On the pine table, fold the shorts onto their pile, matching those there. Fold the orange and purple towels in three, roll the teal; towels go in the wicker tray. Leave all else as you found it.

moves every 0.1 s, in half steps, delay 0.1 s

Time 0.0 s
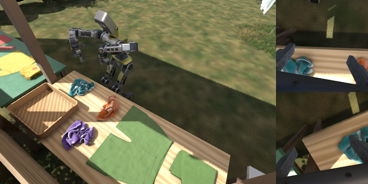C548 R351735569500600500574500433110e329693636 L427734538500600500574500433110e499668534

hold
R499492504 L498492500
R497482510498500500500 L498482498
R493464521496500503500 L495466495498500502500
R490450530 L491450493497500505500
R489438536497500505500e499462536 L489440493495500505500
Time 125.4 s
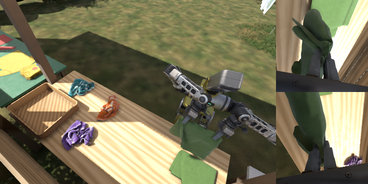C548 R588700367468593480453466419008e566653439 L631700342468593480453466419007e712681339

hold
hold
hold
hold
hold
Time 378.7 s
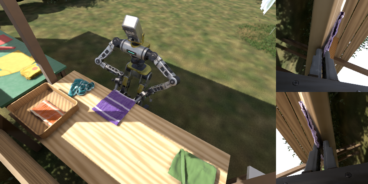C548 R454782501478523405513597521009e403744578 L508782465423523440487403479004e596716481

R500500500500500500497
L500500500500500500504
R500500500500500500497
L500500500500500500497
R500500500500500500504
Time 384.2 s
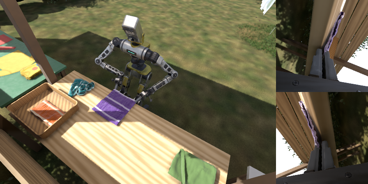C548 R454782501478523405513597520003e403744579 L508782465424523440487403479003e606742536

R500498500507500495500 L498498500507500495500
R500498502513500492500 L498496502511500494500e441542585
R501498504519500489500 L501494504517502490500
R503496504522500487500 L503496506524502487500
R503494506526500484500 L505498507528500484500e438530537
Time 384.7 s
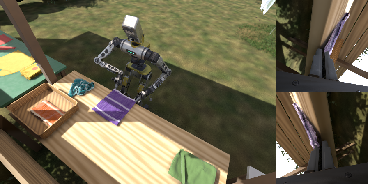C548 R454781502481537409521592533003e401741579 L508781466425536444480408467003e591752555

R503494508528500484500 L505496507528500482500
R505494507528500484500 L505494507528500482500
R505494507526500484500 L505494507528500484500
R505492509526500484500 L503494510528500484500
R506492511528500482500e484472486 L504494512526500482500e491516463
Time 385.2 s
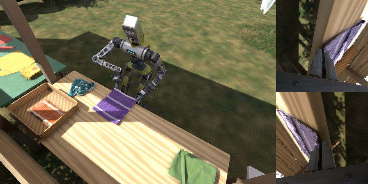C548 R455779503487558420532579552003e398737578 L510779468432558455468421447003e584757555

R506492511528500482500 L506494511526500482500e492516457
R508492511528500484500 L508494511528502484500e495512450
R508492511528500484500 L508492513528502484500
R508492513528500484500 L508492515528500484500
R508492515528500482500 L508492515528500482500
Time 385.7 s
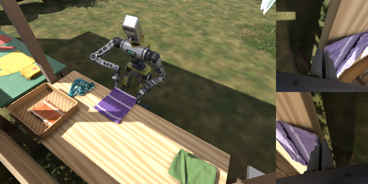C548 R457777507499579439543555571003e394729573 L512777471444578473457444429003e582760540

R510492517528500482500 L508490515528502482500
R510490517528500484500 L508488517528502484500
R511488519528500484500 L511488519528500484500
R511486519528500484500 L513486520528500484500e505490437
R513484522528500484500 L513484522528500484500e517480433
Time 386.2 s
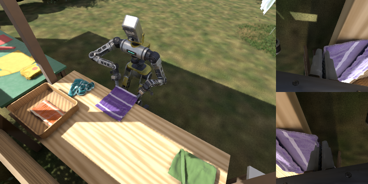C548 R460774511511590458550531581003e392725571 L514774475455589492451468419003e581760527

R515482524526500484500 L515482522526500484500e520474437
R518478528526500484500 L518478526526500484500e518472443
R519476532526500484500 L521476533526500484500e519470451
R523472537524500485500 L524472539524502485500e526466456
R526470545524500485500 L526470543524502487500e533460459
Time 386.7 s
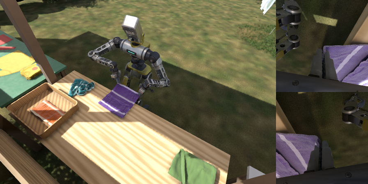C548 R465768519525595483552502585003e391720569 L519768484470594516448498415003e588752510

R529468547524500485500 L527468547524500487500e535456463
R529468547522500487500 L527468547522500487500e532458471
R524472541519498489500 L524472539519500489500e525464478
R518480530513500492500 L518480530515500492500e518474485
R510488517509500495500 L511488519509500495500e511484490
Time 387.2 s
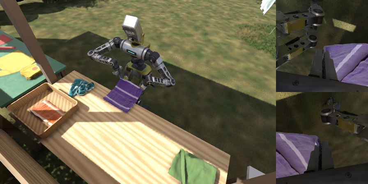C548 R471760530536593499551481584003e391719568 L526760494480592533449519416003e595742503

hold
hold
R500500500
hold
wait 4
R497494494 L497492494e500492488
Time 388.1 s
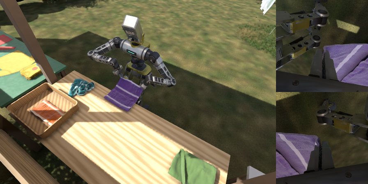C548 R472759531537593501551479583003e391719568 L526760495481592534449520416003e596741502

R492488487498500500500 L492486487e501482476
R485480478 L485480478500500502500e499472464
R480474470498500500500 L480474470498500502500e496466456
R477472463498500502500 L477472467e491464453
R474474461496500503500 L475472463496500503500e488466455
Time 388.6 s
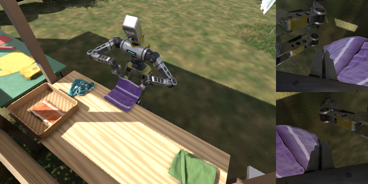C548 R468755526536593499551481584003e390716567 L523755490480592533449519416003e595736495

R474478459 L474478459e484470458
R472480457498500500500 L472480459498500502500e483474462
R472484455498500502500 L472484457498500502500e477478465
R469486454496500503500 L472486455496500503500e476484469
R469488454 L472488455e474482469
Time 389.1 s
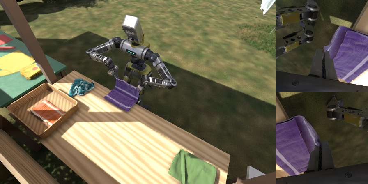C548 R460749513534594497551484584003e390711564 L515749478479593531448516416003e589727482

R469490454498500502500 L470488456e474480469
R471494453498500502500 L470492456498500500500e472482472
R472498455 L472498455e472486476
R472504457502502498500 L474506457502500498500e470486476
R472512457505500495500 L474512457508500497500e466488476
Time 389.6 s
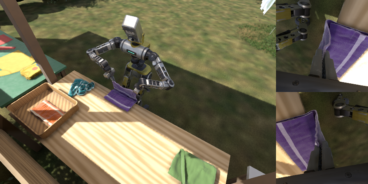C548 R452748501534594497552484584003e392710560 L507748466479593531448516416003e581723475

R472520457507500495500 L474520457508500497500e465490479
R474526457507500495500 L474526459507498495500e465490481
R476530461508500497500 L474528461507498495500e463490481
R477532463508500497500 L475530463507500495500e459496483
R477532467507500495500 L477532465507500495500
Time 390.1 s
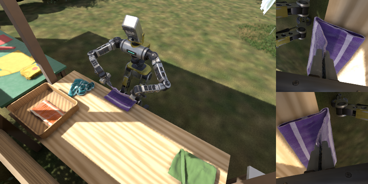C548 R446754491538592503550477583003e395711555 L501754456482591537449524417003e573721470

R478532469509500495500 L479532469507500495500
R480534470509502495500 L482534470507500495500
R482536470509502495500 L482538472507500495500
R482540472507500495500 L482540472509500495500
R484544474507500495500 L484542474509500495500
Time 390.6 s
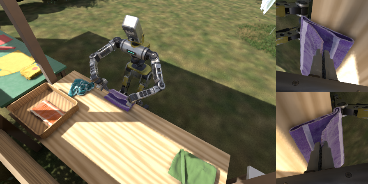C548 R440764482543589511549466580003e403715547 L495764447487588545451534420003e558723467

R485544478508500497500 L487544478507500495500
R487540480508500497500 L487542482505500495500
R490532485506500497500 L490532487505500495500
R493524491504500497500 L493522491
R497514496 L497512496
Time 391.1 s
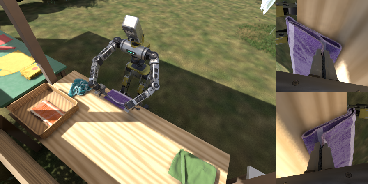C548 R437774477547587516548460578003e412717540 L492774443491586550452541422003e547723467

hold
R500500500
R500498500502500500500
hold
R500500500
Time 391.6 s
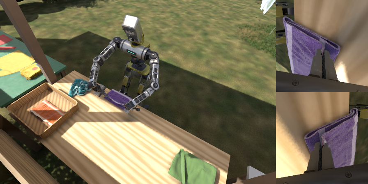C548 R437774477547587517548459578003e412717539 L492774443491586550452540422003e547724467

hold
hold
R500500498 L497502496
R497502496 L495502495
R495502495 L495502495
R495502497 L495502495
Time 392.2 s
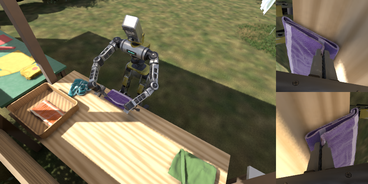C548 R436775476547587517548459578003e413717539 L491775442491586550452540422003e546723467

hold
hold
hold
R500500498500500500510 L500500500502500500510
R498498498500500500514 L500498498502500500514
R498496498
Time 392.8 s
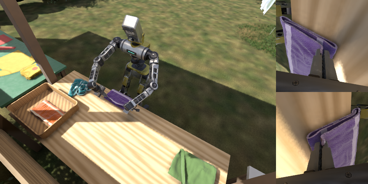C548 R436775476547587517548459578017e414717538 L491775441491586551452541422017e544723467

R500496498500500500509 L498496498500500500509
R500498498
R500498498 L498498498
hold
R500500498
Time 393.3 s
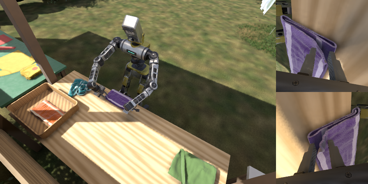C548 R435774476547587517548459578026e414716538 L491774441491586551452541422026e543722467

hold
hold
R492488497 L503488492
R483474494500500500504 L503474481500500500504
R477458491 L504460473
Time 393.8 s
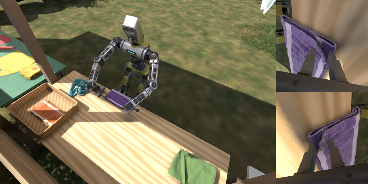C548 R434772475546587517548459578026e414715537 L491772440491586551452541422026e543721466

R475452491498500500506 L504454473498500500500
R483454492491500505500 L501456482488500504500
R495464495484500512500e455482528 L499462492481500507500
R506468497478500515500 L496468503475500510500
R510472499476500515504 L493470509473500510503
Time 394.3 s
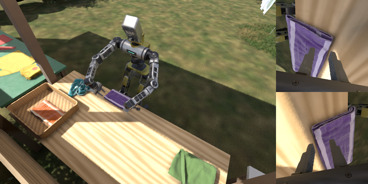C548 R430761473541591509550469581032e407709541 L491761435488590542451531419030e549718465

R514474500476500517500 L492472513471500510500
R518474500476500517500 L492476517471500512500
R520478501474500518500 L493478519471502512500e553500507
R521482505474500518503 L493482519471502512500
R521486507474500518500 L491486521471502512500
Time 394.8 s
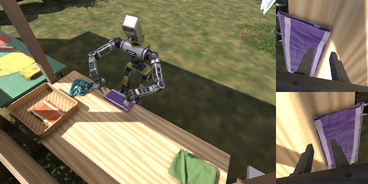C548 R434755473527596490553494585036e400708548 L489755439479596519449506414033e560719466

R521490507476498515500 L493490521471500512504
R517494510476498515500 L497494519471500512500
R516498512474500516503 L500498518473498512500
R516502514474500514500 L505502520473498510500
R518504516476498513500 L507504519471498510500
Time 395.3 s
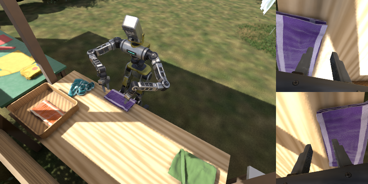C548 R440753476511593465551525582042e394708556 L488753444468594491450475417037e574720470

R519506518476498513500e487502522 L507506521471498512500
R521506519476500513500 L509506523471498512503
R521506521476500513500 L511506525471498512500
R523510521476498513504 L512508527471498512500
R521510521474498514500 L510510525471498510500
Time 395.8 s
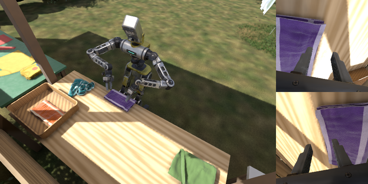C548 R445754481500583444545549574044e392711561 L491754450458584466456448427040e586720476

R519508520474500514500 L510510525471498510500
R519510518475500511500 L507512521471496512500
R521512517478500513500 L505514522472496514500
R518512516478500513500 L503516520472496514500
R518512514478500513503 L502520518472498514500
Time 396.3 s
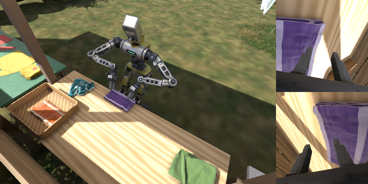C548 R451757486491568427537570561046e393719563 L493758457451567444465426442040e592724483

R516514516480500513500 L502522518472498514500
R519516518480500513500 L503522522472496514503
R521516519478500515500 L506518527474496514500
R523514523476500515504 L511514533474498514506
R524512529474500516500 L516508540474500514500
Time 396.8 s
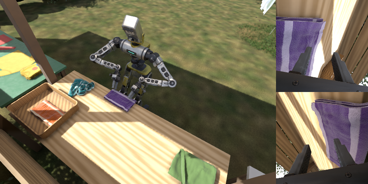C548 R456761491484550415527585545053e398729564 L494763463446545429477411461046e595733491

R527514533474500516504 L521506550476500513506
R529518534474500516500e529540502 L525510553478500513500
R529524536476500515509e531540502 L525518553481500511512
R527536537478500513500e533542508 L523530549487500508500
R524546531481500511504e532540510 L520542542491500505506
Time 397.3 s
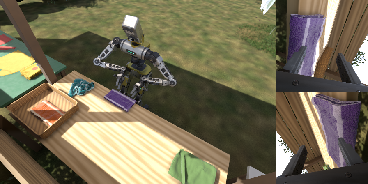C548 R463766500479527406515596524066e406740565 L500767477442524422488403479064e600737501

R514552516e523530509 L511552523
R505556503496500503500e515520506 L501554504
R497550494 L495546493
R495536491 L493534491
R495518493 L495518495
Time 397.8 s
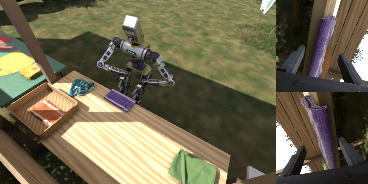C548 R465779503478519404511598517070e410745566 L502779481442520421489402483070e598741505

R498506498502500500503 L498506498500500500503
hold
R500500500500500500500
hold
R500500500
hold
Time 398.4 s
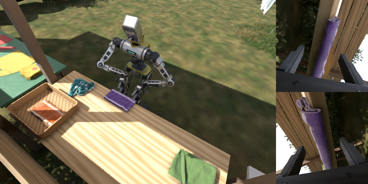C548 R465781502478520405511598518073e410746567 L501781480441520422489402482073e597742505

hold
R495500495 L497500494
R492500489 L494500487
R489498481 L489498481e490500487
R487498478 L487498480
R487496476 L485498478
R487496478500500500497 L487496478500500500497
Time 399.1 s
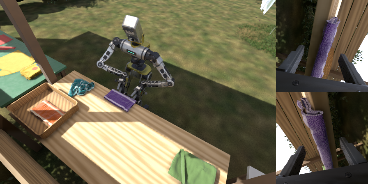C548 R462781498478520405511598518073e409744566 L499781476441520422489402483073e595742503

R489494481 L489494479
R490494485 L490494485
R492492489 L493494491
R495490493500500500495 L495490493500500500495
R497486496e495490493 L497484496
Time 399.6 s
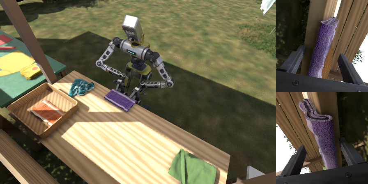C548 R460779494478520405511598518070e408742565 L496780472441520421490402483070e594742501

R500480500e493488493 L500480498
R500476500 L502476500
R500474500500500500495 L500474500500500500495
R500476500 L500476500
R500478500 L500480500
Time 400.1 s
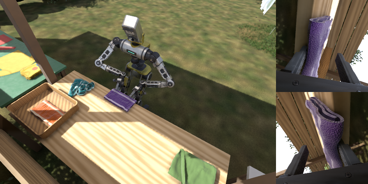C548 R460774493478520405511598518060e406740564 L496774471442520421489402482060e595740500

R497486496 L497488496
R495496493 L495494493
R492500485 L492498487
R489500481 L489500481
R490502483 L489502481
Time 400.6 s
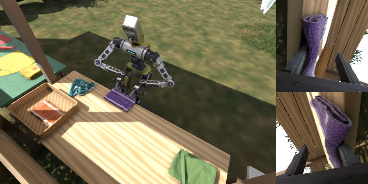C548 R459771492478520405511598518060e405738564 L495771470442520421489402482060e595740499

R492502489 L492502487
R497500494
R498500498 L498500498
hold
hold
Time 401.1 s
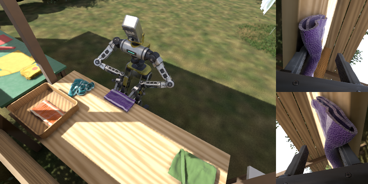C548 R457771489478520405511598518060e404737563 L493771467442520421489402482060e594740498

R500502498500500500495 L500502498500500500495
R500504498 L497504496
R500506498500500500495 L497506494500500500495
R500508498 L497508494
R500512500500500500495e503500495 L497510496500500500495
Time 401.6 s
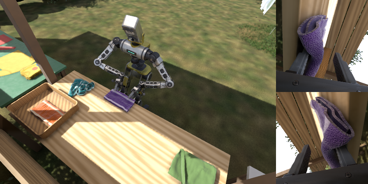C548 R457773489478520405511598518050e405738563 L493773466442520421489402482050e593741498

R500514502 L500512498
R502514502500500500495 L502514502500500500495
R503514504 L503516504
R503514504500500500495 L501514504500500500495
R503514504 L500514502
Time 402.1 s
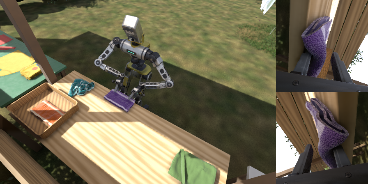C548 R457776489478519404511598517034e406739563 L493776466442520421490402483035e593742499

R502512502500500500495 L500512502500500500495
L500512502
R500508500502500500495 L500508500502500498495
hold
R500502498502500500495 L500502500502500500495
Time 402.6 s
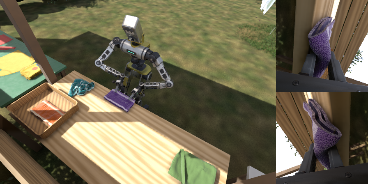C548 R457777490477519404510598517023e406740564 L493777467442520421489402483024e592743500

hold
R500500500500500498495 L500500500500500500495
L500500500500500500500
R498500500500500500496 L500500500500500500496
hold
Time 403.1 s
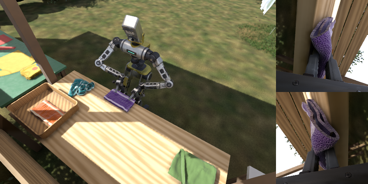C548 R457778490478520405511598518010e406740564 L493778467442521421489402482011e592743500

R500500500500500500497 L500500500500500500497
hold
L500500500500500500497
hold
R500500500500500500497
hold
R499494496502500500500 L499494496502500500500
R497484492506500497500 L497486492506500497500
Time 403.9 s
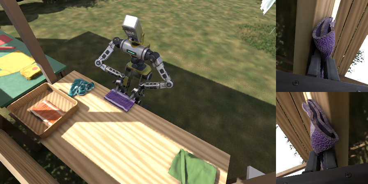C548 R457778490478520405511598518007e406740564 L493778467442521421489402482008e593742499

R492472489509500495500 L494472487509500495500
R490462483513500492500 L490462483513500492500
R489456479517500490500e474458487 L489454481517500490500e495476464
R487450480519500489500e474452485 L487450480518500487500e491474461
R485450480520500487500e474450487 L487450480520500487500e486474459
